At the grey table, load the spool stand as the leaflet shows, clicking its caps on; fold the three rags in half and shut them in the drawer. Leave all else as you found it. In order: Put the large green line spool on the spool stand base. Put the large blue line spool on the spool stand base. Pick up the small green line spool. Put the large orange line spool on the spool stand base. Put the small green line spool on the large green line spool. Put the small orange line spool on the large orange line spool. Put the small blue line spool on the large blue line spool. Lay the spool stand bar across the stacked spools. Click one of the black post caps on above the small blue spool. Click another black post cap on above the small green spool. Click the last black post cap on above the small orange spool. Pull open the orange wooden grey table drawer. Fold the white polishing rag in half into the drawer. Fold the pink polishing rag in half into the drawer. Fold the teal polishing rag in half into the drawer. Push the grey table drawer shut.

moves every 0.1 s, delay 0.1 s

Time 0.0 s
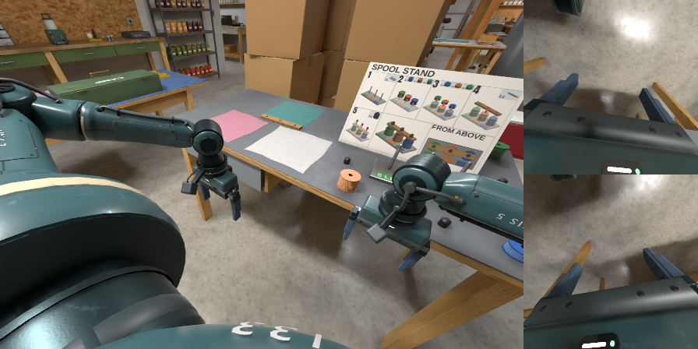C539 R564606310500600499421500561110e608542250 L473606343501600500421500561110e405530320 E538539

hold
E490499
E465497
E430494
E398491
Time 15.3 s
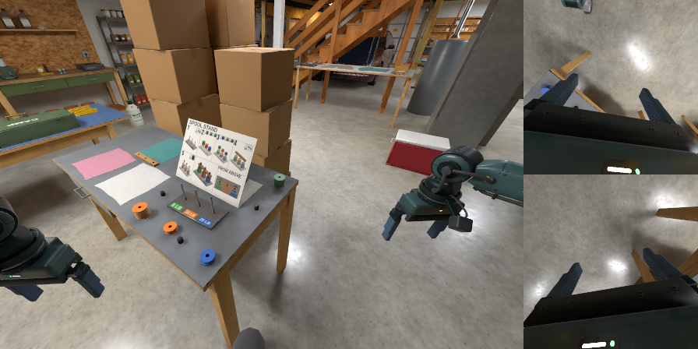C536 R595607331500600499400500494110e629542263 L405608296500600501400500494110e366531234 E497535

B516456532
B516457532
B515457532
B515457533
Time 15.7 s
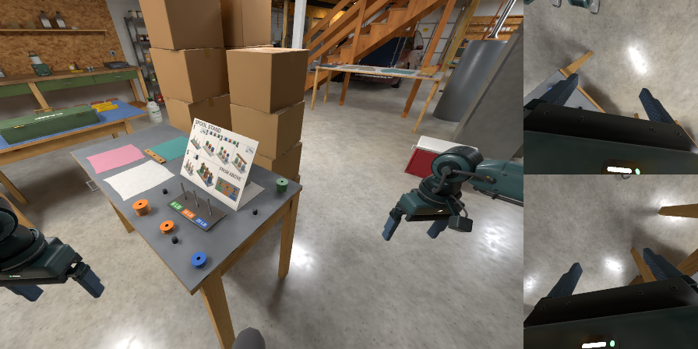C536 R595607331500600499400500494110e631542265 L405608296500600501400500494110e368531233 E497535

B515456533
B516457532
B515457532
B515457532
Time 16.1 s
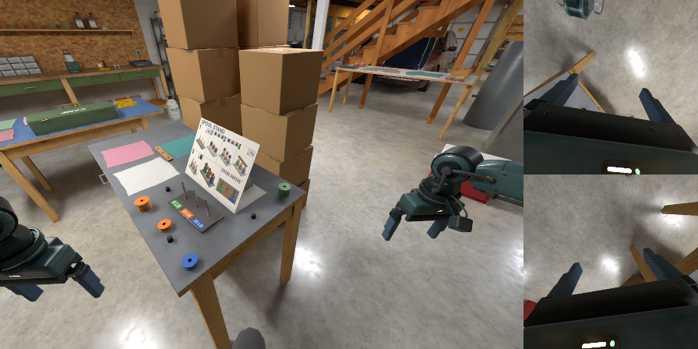C536 R595607331500600499400500494110e631542265 L405608296500600501400500494110e368531233 E497535

B515457532
B516457532
B515457532
B515458531
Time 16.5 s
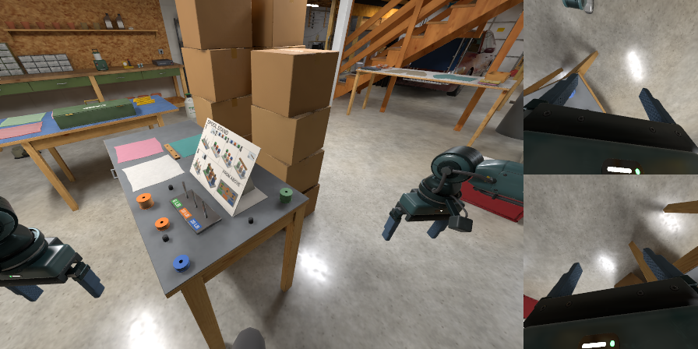C536 R595607331500600499400500494110e629542263 L405608296500600501400500494110e366531234 E497535

B515459531
B515459531
B514458531
B514459530
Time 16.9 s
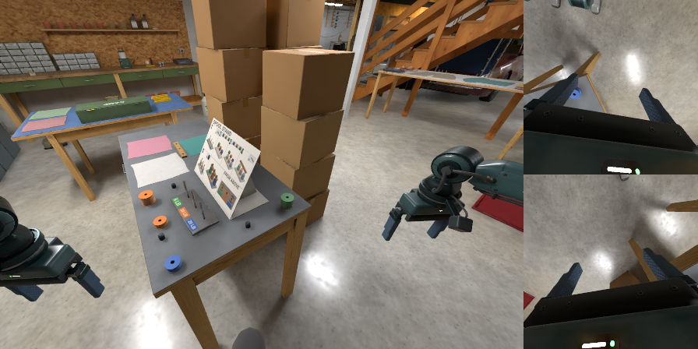C536 R595607331500600499400500494110e629542263 L405608296501600501400501494110e366531234 E497535

B514460530
B515460530
B514461529
B514461529
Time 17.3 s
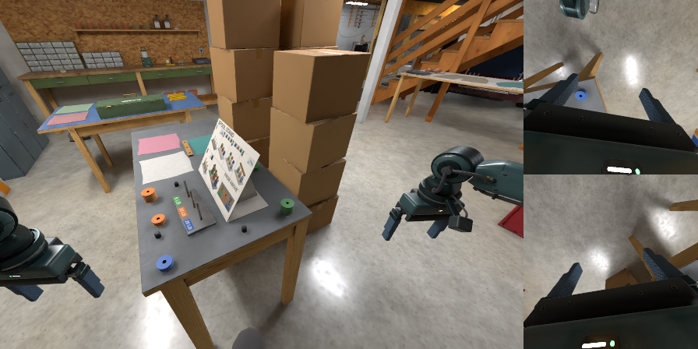C536 R595607331500600499400500494110e631542265 L405608296500600501400500494110e368531233 E497535

B513462529
B513462528
B513463527
B513464527
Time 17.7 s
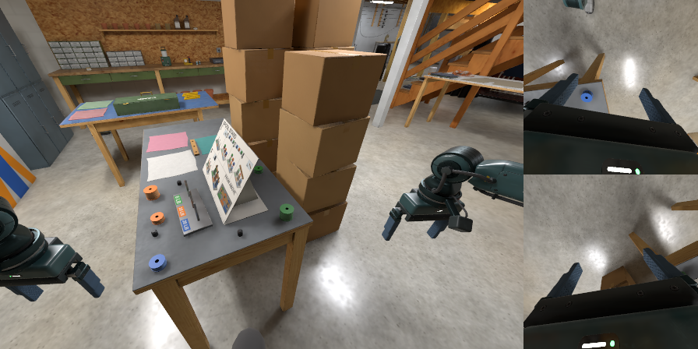C536 R595607331500600499400500494110e629543264 L405608296500600501400501494110e366531234 E497535

B512465526
B512465526
B512466525
B512466525
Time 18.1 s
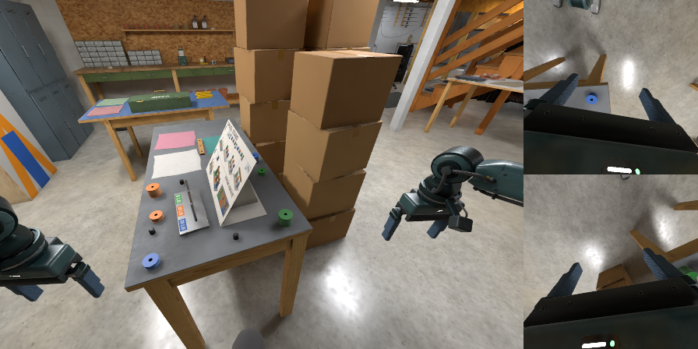C536 R595607331500600499400500494110e629543264 L405608296500600501400501494110e366531234 E497535

B511467524
B511468524
B511470523
B510471522
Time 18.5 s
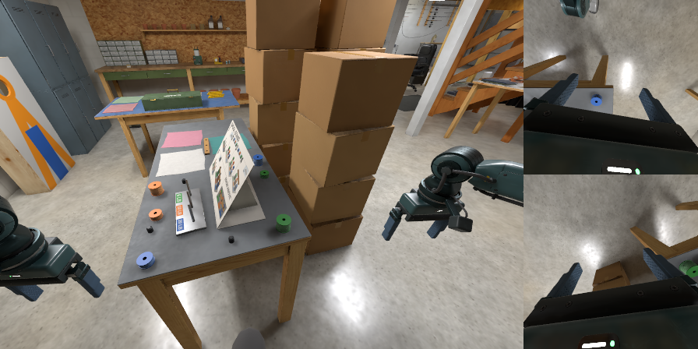C536 R595607331500600499400500494110e631543266 L405607296500600501400500494110e368531233 E497535

B510471521
B510472521
B509473520
B509474519
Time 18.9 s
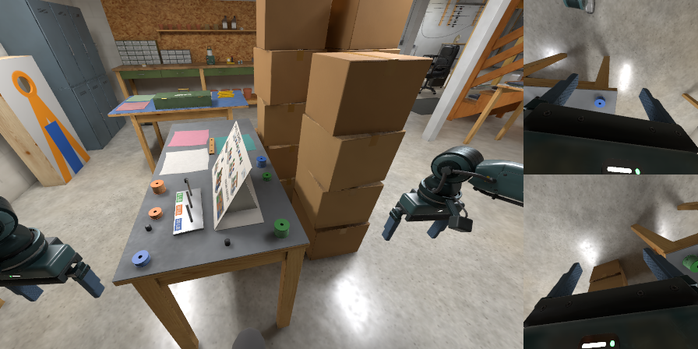C536 R595607331500600499400500494110e630543264 L405607296500600501400500494110e366531234 E497535

B508475518
B508476518
B507478517
B507479516
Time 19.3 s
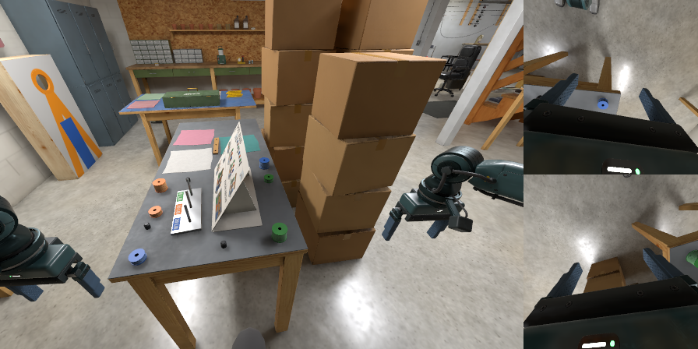C536 R595607331500600499400500494110e630542264 L405607296500600501400500494110e367531234 E497535

B507480515
B507481514
B506482513
B506483513
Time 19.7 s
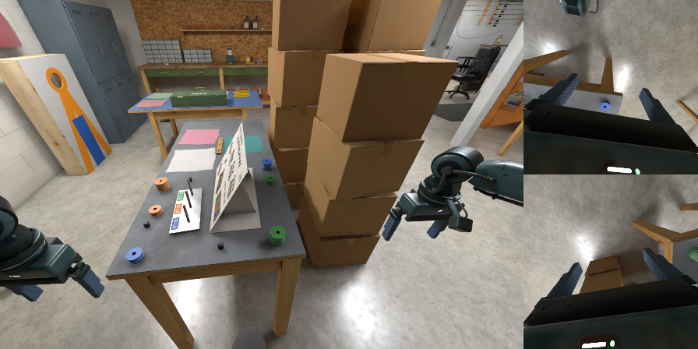C536 R595607331500600499400500494110e630542265 L405608296500600501400500494110e367531234 E497535

B505484512
B505485511
B504487509
B504488509
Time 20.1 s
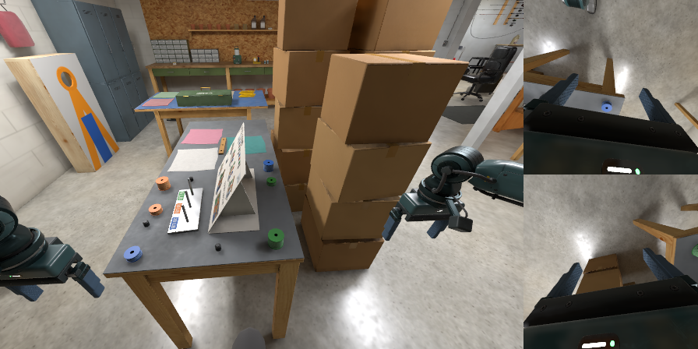C536 R595607331500600499400500494110e631543266 L405608296500600501400500494110e368531233 E497535

B504489508
B504490507
B503492506
B502493505
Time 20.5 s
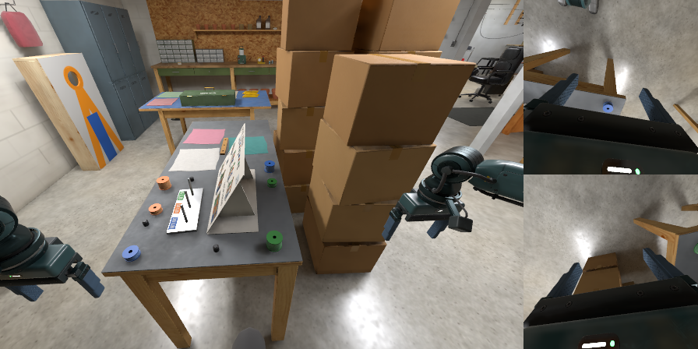C536 R595607331500600499400500494110e631542265 L405608296500600501400500494110e368531233 E497535

B501494504
B501496503
B501497503
hold
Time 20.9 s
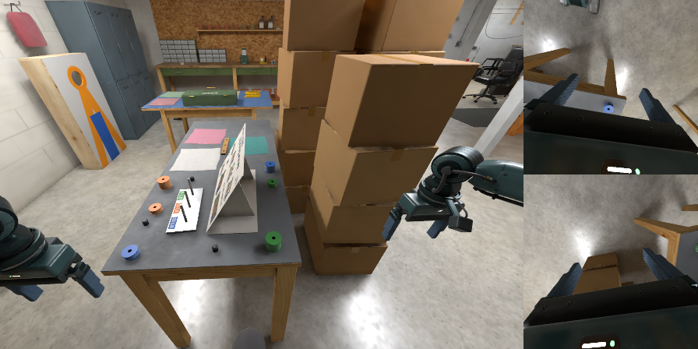C536 R595607331500600499400500494110e631543266 L405607296500600501400500494110e368531233 E497535

hold
hold
R499500499500504500500
R498501497500508500500
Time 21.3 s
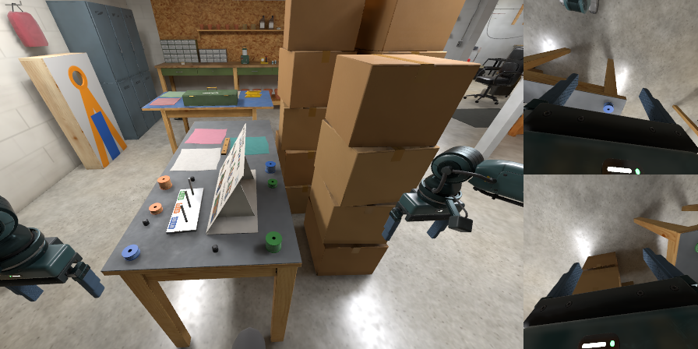C536 R595607331500600499400500495110e631543266 L405608296500600501400500494110e368531233 E497535

R497501496500510500500
R497500496500510500500
R497500497500510500500
R497501496500511500500
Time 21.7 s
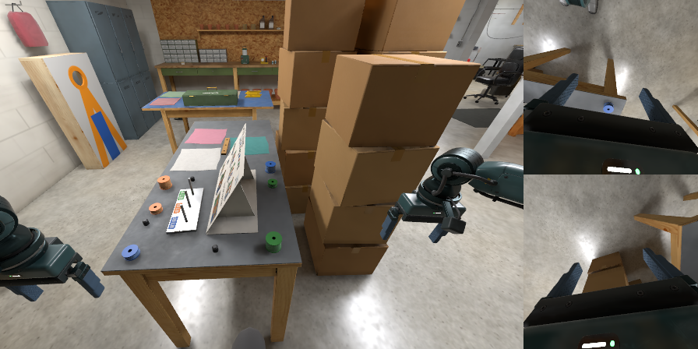C536 R594607329500600499401500510110e631543265 L405608296500600501400500494110e368531233 E497535

R497501496500512500500
R497501496500512500500
R497501496500512500500
R496501496500512500500
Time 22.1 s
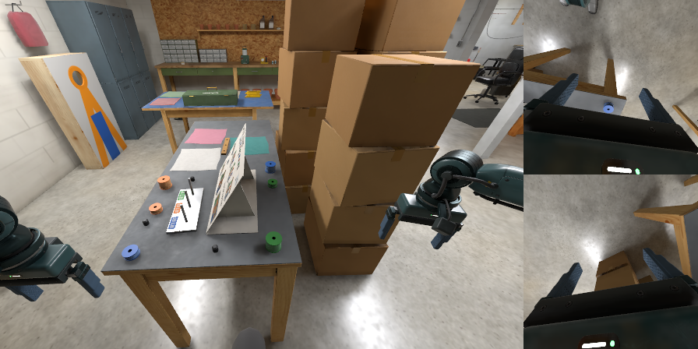C536 R593608328500600499403501525110e631543264 L405608296500600501400500494110e368531233 E497535

R496500496500512500500
R496500496500513501500
R497501495501513501500
R497501495501514500500
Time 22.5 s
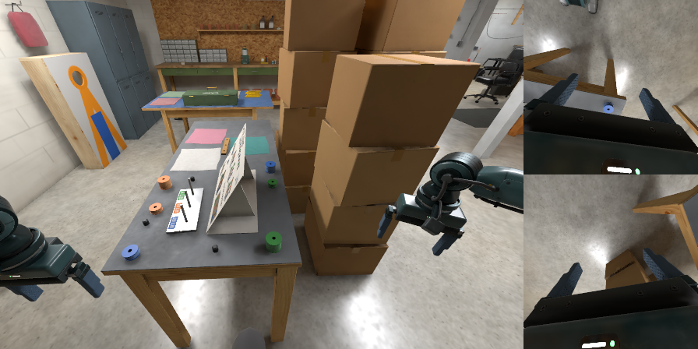C536 R591608326500600500411500545110e632543263 L405608296500600501400500494110e368531233 E497535

R496501495500514500500
R495501495499514500500
R496501495500514500500
R496501495500515500500
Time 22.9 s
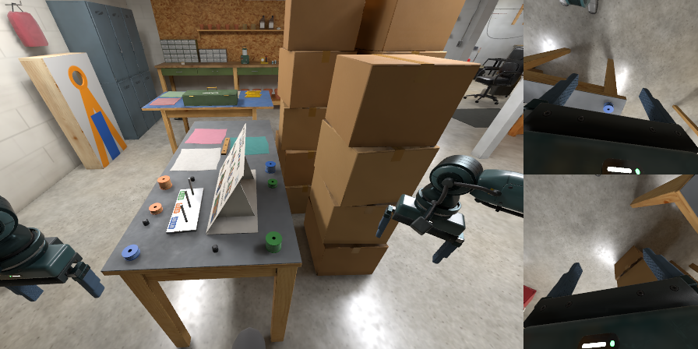C536 R590608324500600500422500562110e632543262 L405608296500600501400500494110e368531233 E497535

R496501494500515500500
R496501494500515500500
R496501495500515500500
R496501495500516501500
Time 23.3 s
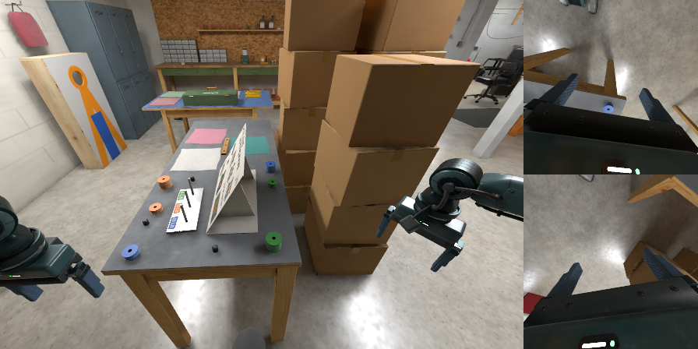C536 R588609321500600500437500578110e632544261 L405608296500600501400500494110e368531233 E497535

R496501494500516501500
R495501494500516500500
R495501494500516500500
R495501495500516500500
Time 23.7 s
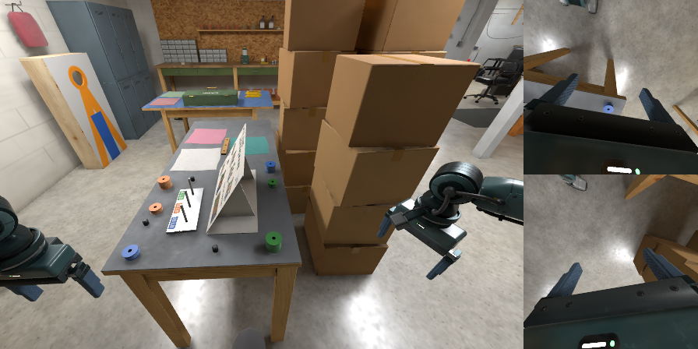C536 R586609319500600500454500589110e633544261 L405608296500600501400500494110e368531233 E497535

R496501494500517500500
R496501494500517500500
R496501494500517500500
R495501494500516500500
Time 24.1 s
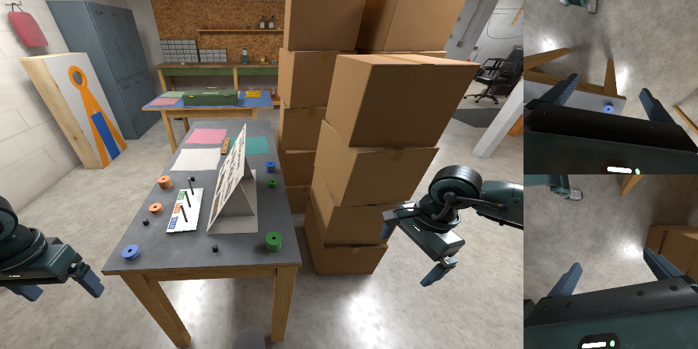C536 R585609317500600500477500597110e633544260 L405608296500600501400500494110e368531233 E497535

R495501494500516500500
R495501494500517500500e502497499
R495501494500517501500e501496499
R495501495500517501500
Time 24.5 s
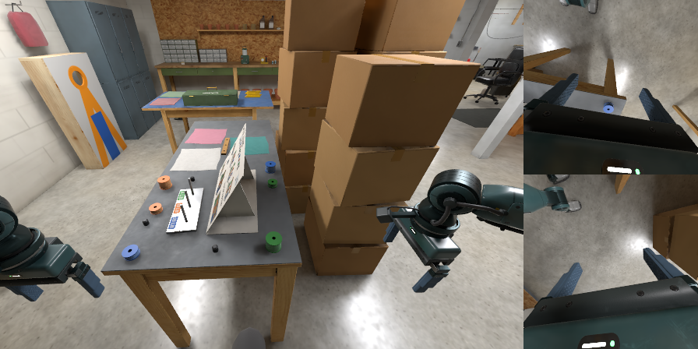C536 R583610314500600500501500600110e633544260 L405608296500600501400500494110e368531233 E497535

R496501494500517500500
R496501494500516500500
R495501494500516500500
R495501494500516500500
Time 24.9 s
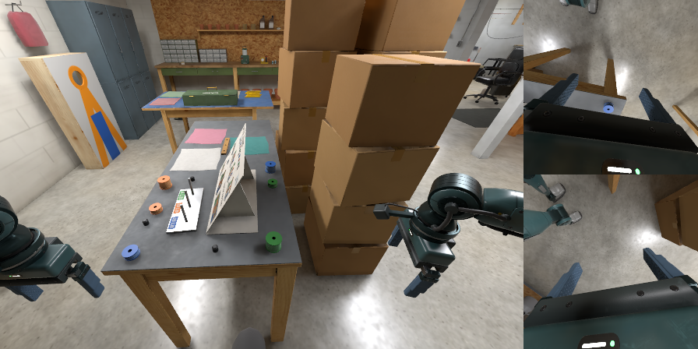C536 R581610312500600500527500596110e633543259 L405607296500600501400500494110e368531233 E497535

R495501494500516500500
R496501495500516500500
R496501495500516500500
R496501494500516500500
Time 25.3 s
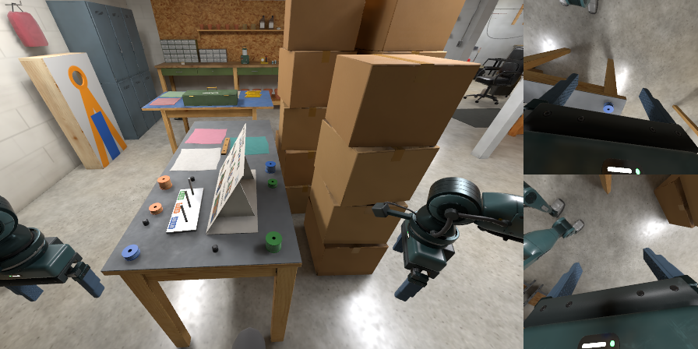C536 R579611309500600500546500589110e633544259 L405607296500600501400500494110e368531233 E497535

R496501494500516501500
R496501494500516501500
R495501495500515500500
R495501495500515500500
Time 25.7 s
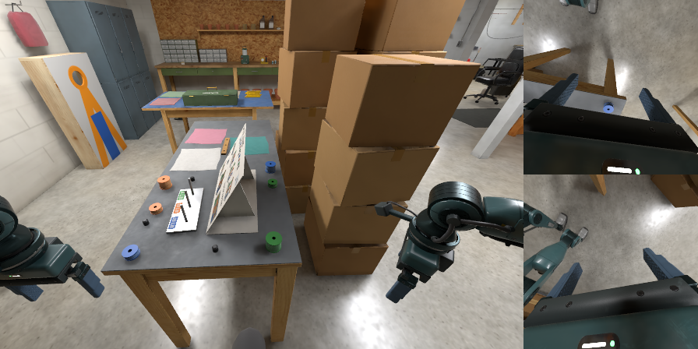C536 R577611307500600500565500576110e633544258 L405607296500600501400500494110e368531233 E497535

R496501495500514500500
R497501495500514500500
R496501495500514500500
R496501495500514500500
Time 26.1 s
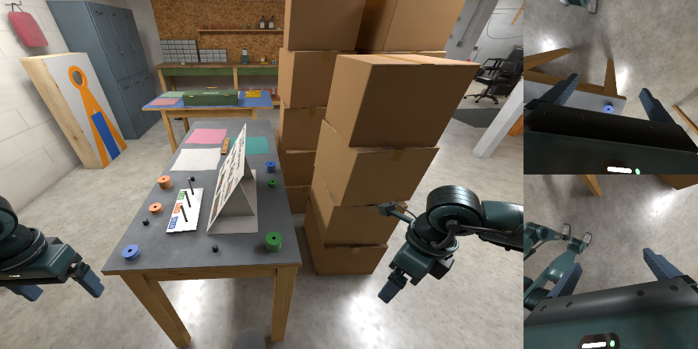C536 R576611305500600500580500560110e633544258 L405607296500600501400500494110e368531233 E497535

R496501495500514500500
R496501495500513500500
R496501495500512501500
R497501496500512501500
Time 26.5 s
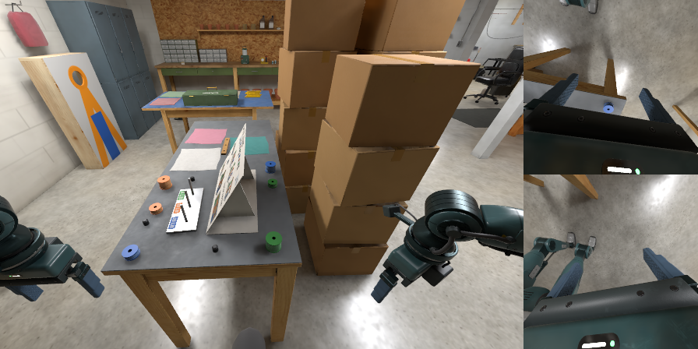C536 R574612303500600500590500544110e633545258 L405607296500600501400500494110e368531233 E497535

R497500496500512500500
R497500496500512500500
R496501496500512500500
R497501496500511500500
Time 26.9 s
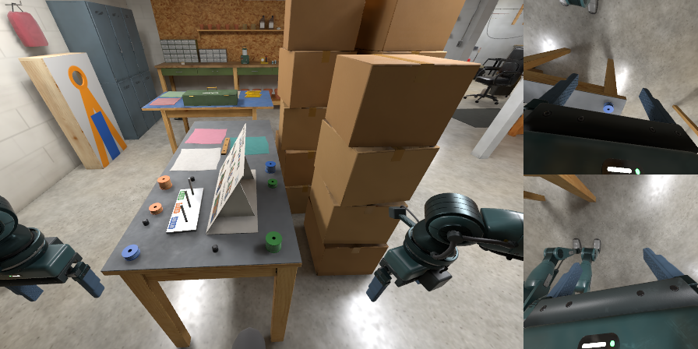C536 R573612301500600500596500527110e633545258 L405608296500600501400500494110e368531233 E497535

R497501496500510500500
R497501496500510500500
R497501496500510500500
R498500497500509500500
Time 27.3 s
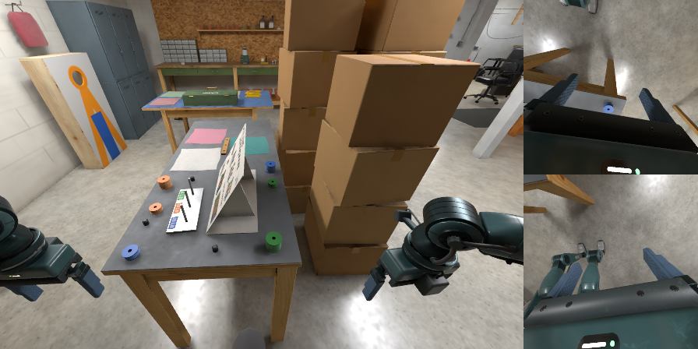C536 R571612299500600500599500511110e633545259 L405607296500600501400500494110e368531233 E497535

R499500498500506500500
hold
hold
hold
B503502500
